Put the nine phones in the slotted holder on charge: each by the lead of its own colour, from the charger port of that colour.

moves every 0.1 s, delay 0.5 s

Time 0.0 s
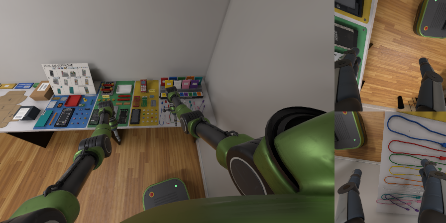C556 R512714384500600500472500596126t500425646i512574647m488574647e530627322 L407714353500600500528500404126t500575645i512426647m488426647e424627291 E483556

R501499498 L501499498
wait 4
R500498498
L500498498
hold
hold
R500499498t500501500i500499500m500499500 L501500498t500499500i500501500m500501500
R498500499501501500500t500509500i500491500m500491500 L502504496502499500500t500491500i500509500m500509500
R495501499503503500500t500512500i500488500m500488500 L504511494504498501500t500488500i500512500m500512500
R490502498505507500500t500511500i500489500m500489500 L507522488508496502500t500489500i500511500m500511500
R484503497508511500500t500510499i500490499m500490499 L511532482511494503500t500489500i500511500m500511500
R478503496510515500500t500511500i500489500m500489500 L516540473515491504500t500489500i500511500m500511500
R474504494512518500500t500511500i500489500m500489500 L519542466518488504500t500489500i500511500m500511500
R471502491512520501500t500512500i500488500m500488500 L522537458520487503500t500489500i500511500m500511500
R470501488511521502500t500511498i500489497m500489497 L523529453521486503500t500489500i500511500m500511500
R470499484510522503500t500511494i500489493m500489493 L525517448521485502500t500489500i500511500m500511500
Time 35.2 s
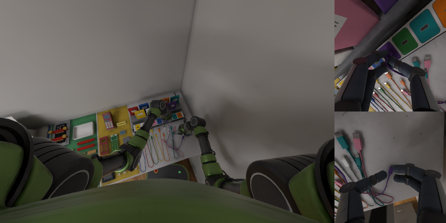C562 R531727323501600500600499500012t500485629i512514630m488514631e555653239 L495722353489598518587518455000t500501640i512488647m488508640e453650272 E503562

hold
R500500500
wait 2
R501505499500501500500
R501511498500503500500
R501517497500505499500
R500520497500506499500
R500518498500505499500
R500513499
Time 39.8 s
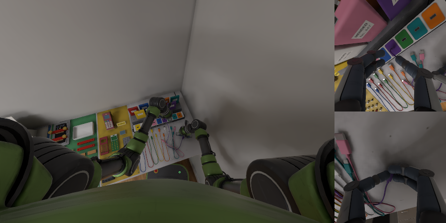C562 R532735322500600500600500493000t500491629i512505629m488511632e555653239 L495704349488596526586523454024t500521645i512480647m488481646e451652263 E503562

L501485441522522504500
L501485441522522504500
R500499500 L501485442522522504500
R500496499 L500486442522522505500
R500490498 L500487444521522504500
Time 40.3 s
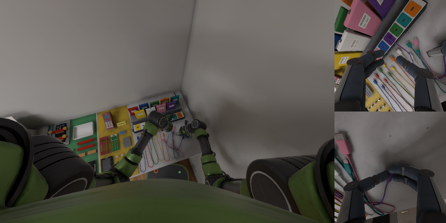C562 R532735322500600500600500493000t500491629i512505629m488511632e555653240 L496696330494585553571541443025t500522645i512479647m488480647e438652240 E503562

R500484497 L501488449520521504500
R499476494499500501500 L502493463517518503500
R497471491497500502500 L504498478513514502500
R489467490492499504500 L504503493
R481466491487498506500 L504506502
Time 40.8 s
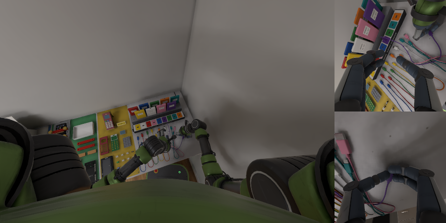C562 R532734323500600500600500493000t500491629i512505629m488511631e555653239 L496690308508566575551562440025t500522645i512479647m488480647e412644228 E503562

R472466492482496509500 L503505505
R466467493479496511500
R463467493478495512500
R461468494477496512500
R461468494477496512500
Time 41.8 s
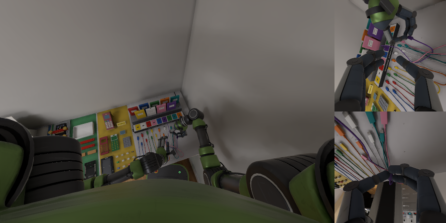C562 R515711316484593466599516497000t500491629i512505629m488510630e554653250 L498690301520553582538573444025t500522645i512479647m488480647e401640232 E503562

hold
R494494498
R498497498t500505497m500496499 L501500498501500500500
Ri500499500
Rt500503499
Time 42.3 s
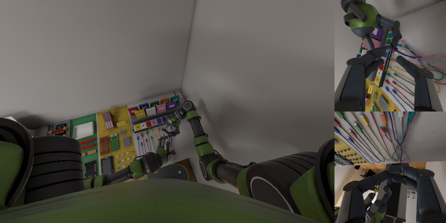C562 R502700314475578442596528497000t500490629i512505629m488510630e551651262 L498690300520553582538573444025t500522645i512479647m488480647e401640232 E503562

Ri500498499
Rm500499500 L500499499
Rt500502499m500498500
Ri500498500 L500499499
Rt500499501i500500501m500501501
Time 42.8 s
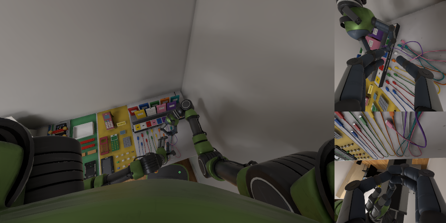C562 R500699314474575439595530496000t500495627i512505629m488505628e551651263 L498690300520552583538574444025t500522645i512479647m488480647e400640232 E503562

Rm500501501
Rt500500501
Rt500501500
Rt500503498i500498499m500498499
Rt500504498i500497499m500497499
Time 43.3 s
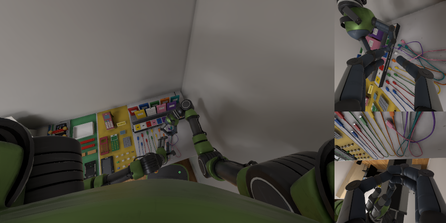C562 R500699314474575439595530496000t500495628i512504629m488504629e551651263 L498690300520552583538574444025t500522645i512479647m488480647e400640232 E503562

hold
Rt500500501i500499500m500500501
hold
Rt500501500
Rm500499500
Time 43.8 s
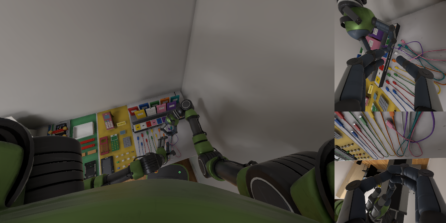C562 R500699314474575439595530496000t500495628i512504630m488505629e551651263 L498690300520552583538574444025t500522645i512479647m488480647e400640232 E503562

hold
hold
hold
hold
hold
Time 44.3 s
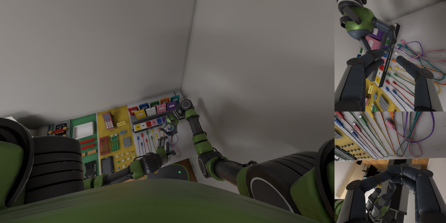C562 R500699314474575439595530496000t500495629i512504630m488505630e551651263 L498690300520552583538574444025t500522645i512479647m488480647e400640232 E503562

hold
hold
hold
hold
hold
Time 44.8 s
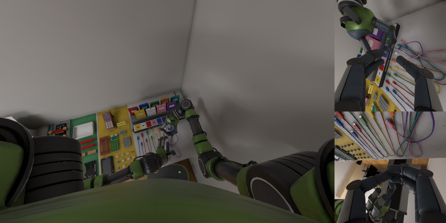C562 R500699314474575439595530496000t500495629i512504630m488505630e551651263 L498690300520552583538574444025t500522645i512479647m488480647e400640232 E503562

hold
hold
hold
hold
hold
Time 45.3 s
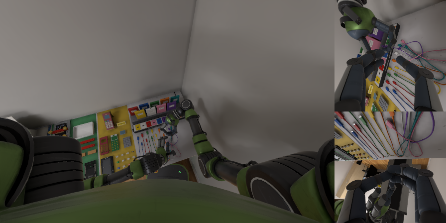C562 R500699314474575439595530496000t500495629i512504630m488505630e551651263 L498690300520552583538574444025t500522645i512479647m488480647e400640232 E503562

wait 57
R501501500502500500500t500499500i500501500m500501500 L495499498499499500500
R503503502505500499500t500495500i500505500m500505500 L488498497498498501500
R505506505511500497500t500491500i500509500m500509500 L474497495496495502500
R507508508516501495500t500491500i500509500m500509500 L463495493495493502500
R508511511520501493500 L452494492494491503500
R509512512521501492500 L446493491493490503500
R510513513523501492500 L443493491493489504500
R510513513523501492500 L442493491493489504500
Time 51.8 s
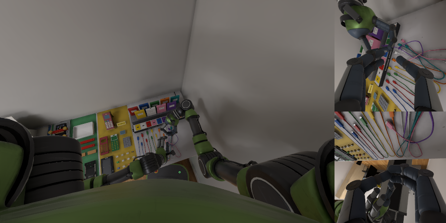C562 R500699314474577441596529496000t500493629i512506630m488507630e551651262 L496690300519553582539573444025t500522645i512479647m488480647e399638230 E503562

R510513512522501493500 L444493492493490504500
R510512511521501493500 L447494492493490503500
R510512511520501493500 L452494492494491503500
R509511510519501493500 L456495492494491503500
R509511511519501494500 L460494494495492503500
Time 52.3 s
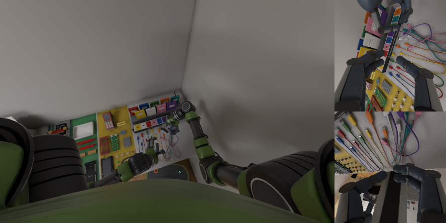C562 R504704319482591463598520502012t500485629i512514630m488514630e552652256 L477688298507561579543570442025t500522645i512479647m488480647e395629213 E503562

R509512511519501494500 L466496495496493502500
R509512511519501494500 L474496497497495502500
R507510510517501494500 L483498498498497501500
R505508508513500495500
R503504505508500497500
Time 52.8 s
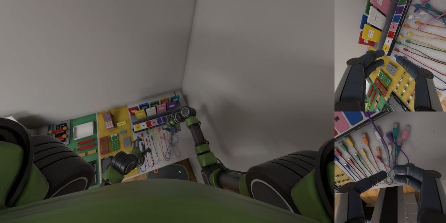C562 R507709325490599490599510504012t500485629i512514630m488514630e554653248 L457686295495568573547566442025t500522645i512479647m488480647e421622185 E503562

R501502502
hold
R500500500501500500500
hold
hold
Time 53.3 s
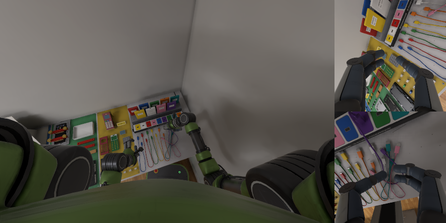C562 R510713329498599511600502505012t500485629i512514630m488515630e555653242 L448685294490570571549565442025t500522645i512479647m488480647e444621180 E503562

hold
R500500499
hold
L500500501
hold
hold
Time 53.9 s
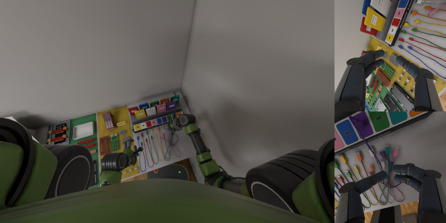C562 R510714330499599514600501505012t500485629i512514630m488515630e556653241 L448685294490570570549565442025t500522645i512479647m488480647e444621180 E503562

L501500500
hold
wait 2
R501502499499497500500t500491500i500509500m500508500
R503505498498493499500
R505510497497487499500
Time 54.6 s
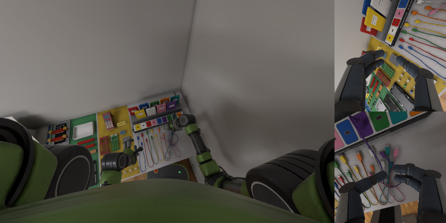C562 R510714330499599514600501505012t500485629i512514630m488515630e556653241 L448685295490570570549565442025t500522645i512479647m488480647e444622180 E503562

R506514495495482498500m500504500
R507517495494478498500
R507518494494477498500
R507518494494476498500
R507518494494477498500
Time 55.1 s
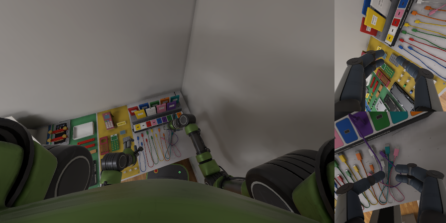C562 R511715329499599513600500509026t500478629i512521630m488520630e556653242 L448685295490570570549565442025t500522645i512479647m488480647e444622180 E503562

R507520494494479498500
R506521495495483498500
R504524496
R502525498499494499500
R501524499
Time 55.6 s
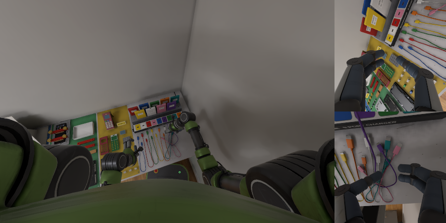C562 R513721327499600505593499537030t500476629i512523631m488523630e553653249 L448685295490570570549565442025t500522645i512479647m488480647e444622180 E503562

R500519500 L500500499
R500512500
hold
hold
Rt500504500i500496500m500496500
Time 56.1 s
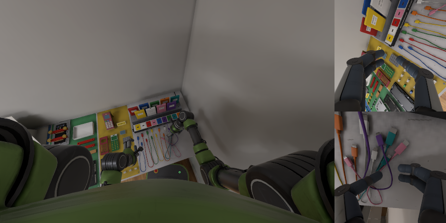C562 R515730325500600500585500553030t500476629i512523631m488523630e552652255 L448685295490570570549565442025t500522645i512479647m488480647e444622180 E503562

Ri500495500m500495500
Rt500504500
Rt500504500i500495500m500495500
Rt500504500i500495500m500495500
Rt500504500i500495500m500495500
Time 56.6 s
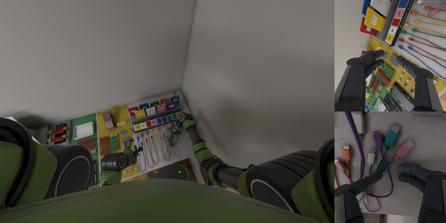C562 R515734326500600500585500553030t500476629i512523631m488523630e552652256 L448685294490570570549565442025t500522645i512479647m488480647e444622180 E503562

Rt500504500i500495500m500495500
Rt500504500i500495500m500495500
Rt500504500i500495500m500495500
Rt500504500i500495500m500495500
Rt500504500i500495500m500495500
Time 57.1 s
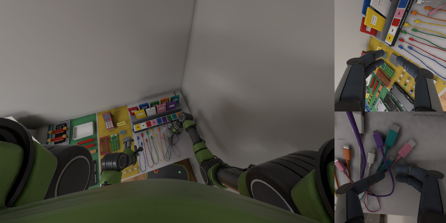C562 R515734326500600500585500553017t500482629i512516631m488516631e552652256 L448685294490570570549565442025t500522645i512479647m488480647e444622180 E503562

Rt500505500i500495500m500495500
Rt500502500i500495500m500495500
Rt500499500i500495500m500495500
Ri500495500m500495500
Rt500501499i500500499m500500499
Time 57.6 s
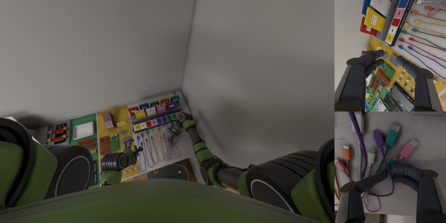C562 R515734326500600500585500553004t500488629i512509631m488509631e552652256 L448685294490570570549565442025t500522645i512479647m488480647e444622180 E503562

Rt500505498i500499498m500499498
Rt500507497i500499498m500498498
R501499499i500498498
R503496499500503500500t500504498i500498499
R506492499500507500500
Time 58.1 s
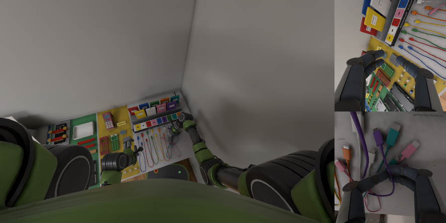C562 R515734326500600500585500553000t500489629i512502631m488502631e552652256 L448685294490570570549565442025t500522645i512479647m488480647e444622180 E503562

R511486500500512500500
R516482500500517500500i500497499
R520484499500521500500
R523488499500524500500
R523493499500525500500
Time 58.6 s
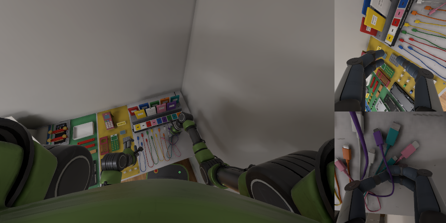C562 R515734325500600500585500552000t500494628i512502629m488502629e552652255 L448685294490570570549565442025t500522645i512479647m488480647e444622180 E503562

R524497499500526500500
R524499499500526500500
R524500499500526500500
R524500499500526500500
R523502499500524500500
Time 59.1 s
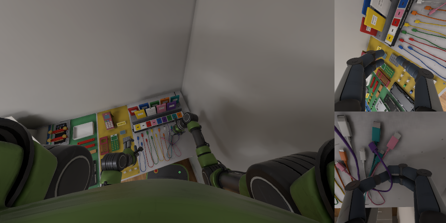C562 R522728325500600500595500530000t500494628i512502629m488502630e554653248 L448685294490570570549565442025t500522645i512479647m488480647e444622180 E503562

R520507499500521500500
R517513499500518499500
R513515499500513499500
R509514498501509499500i500498499
R506510499t500498500i500504500m500503500
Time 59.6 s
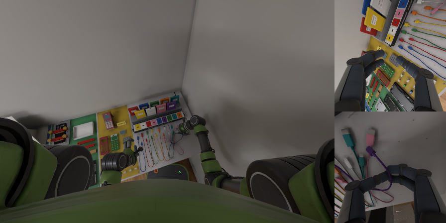C562 R531728325500600500600500496000t500494628i512502629m488502630e555653240 L448685294490570570549565442025t500522645i512479647m488480647e444622180 E503562

R503505499t500489501i500514501m500513501
Rt500483502i500517501m500520501
R500500500500500500500i500518501m500518501
R500500500
Rt500496500
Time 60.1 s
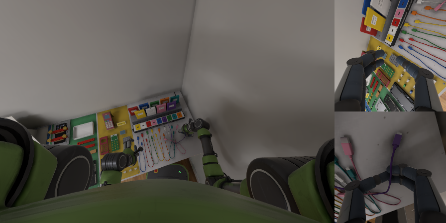C562 R537732325500600500597500475000t500494628i512502629m488502630e555653238 L448685294490570570549565442025t500522645i512479647m488480647e444622180 E503562

hold
R500499500
R500495500
R500489500
R499479499501499500500
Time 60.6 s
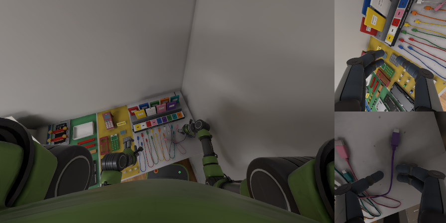C562 R537733325500600500597500474028t500477630i512522630m488522631e555653238 L448685295490570570549565442025t500522645i512479647m488480647e444622180 E503562

R497471498502498500500t500504500i500496500m500496500
R493464496506495499500t500505500i500495500m500495500
R490463493509492498500t500505500m500495500
R488467492510490498500t500505500i500495500m500495500
R489474493509491498500t500504500i500495500m500496500
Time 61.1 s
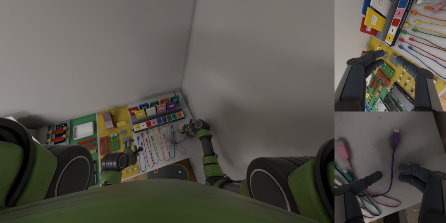C562 R537732325500600500597500474030t500476629i512523630m488523631e555653237 L448685294490570570549565442025t500522645i512479647m488480647e444622180 E503562

R493483496507494499500t500502499i500499499m500498499
Rt500502500i500498500m500498500
Rt500502499m500499499
Rt500501501m500499501
Rt500502500i500499500m500499500
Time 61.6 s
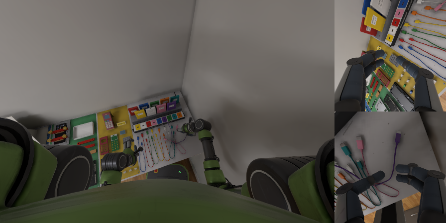C562 R534719323502600509598500483018t500482629i512518630m488517631e556652229 L448685295490570570549565442025t500522645i512479647m488480647e444622180 E503562

Rt500500501
hold
R502501503498500498500t500499500
R505502507496501496500
R509504515493501493500
R513505522490501490500
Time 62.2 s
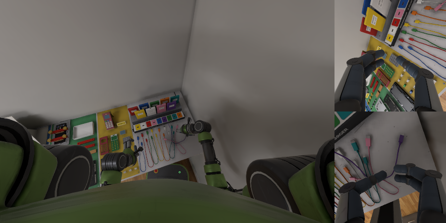C562 R533716323502599514599500486012t500485629i512515630m488514630e556651227 L448685295490570570549565442025t500522645i512479647m488480647e444622180 E503562

R516506529487501487500
R518507532485502485500
R519509532486502485500
R518512530487502486500
R516516525490501490500
R513520520493501493500
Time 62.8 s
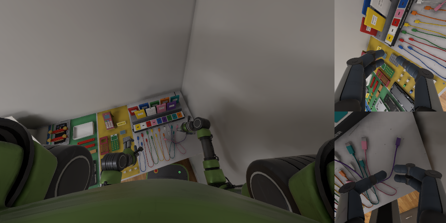C562 R536717327509599507599492486013t500484629i512515630m488514630e555653238 L448685295490570571549565442025t500522645i512479647m488480647e444622180 E503562

R510520514
R507516509499500498500
R504510504
R502505502
hold
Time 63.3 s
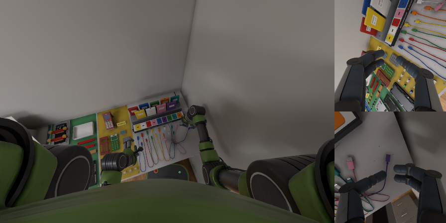C562 R543722338526596489595472487013t500484629i512515630m488514630e554652258 L448685294490570570549565442025t500522645i512479647m488480647e444622180 E503562

hold
hold
R500501499501503500500
R500504499502506501500
R500507499504510501500
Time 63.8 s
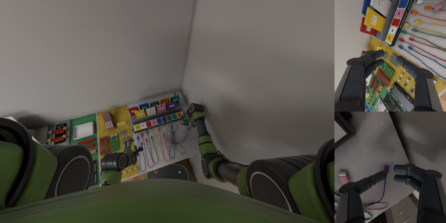C562 R545727341529595487594470487013t500484629i512515630m488514630e553651262 L448685294490570570549565442025t500522645i512479647m488480647e444622180 E503562

R501511499505514501500
R501513498506517501500
R501514498507518501500
R500514498506515501500
R500513498505512501500
R500510499
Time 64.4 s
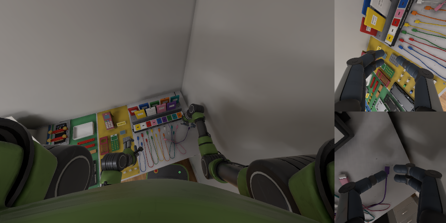C562 R545729341527595487594471481013t500484629i512515630m488514630e554651260 L448685294490570570549565442025t500522645i512479647m488480647e444622180 E503562

R500507499
R500504499
hold
Rt500499501
Rt500503501i500496500m500496500
